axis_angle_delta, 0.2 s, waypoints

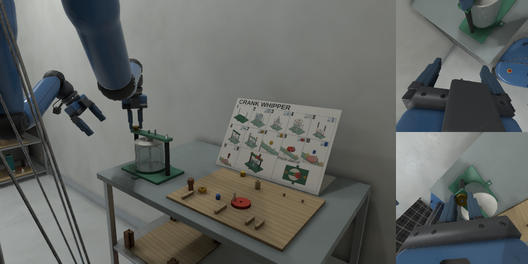R 490 195 173, 0 0 -100, 85 -53 0, 26. L 393 328 173, 50 -30 -81, -83 -44 -35, 94. Base. Camera -196 -710 453, 74 62 -27, 65 -76 0

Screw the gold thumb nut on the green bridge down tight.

right position: 0.0 -0.1 0.0; gripper: 3.6
left position: 0.0 0.0 0.1; rotation: 0.90 0.43 -0.04 0.2
base: 0.0 0.0 0.0
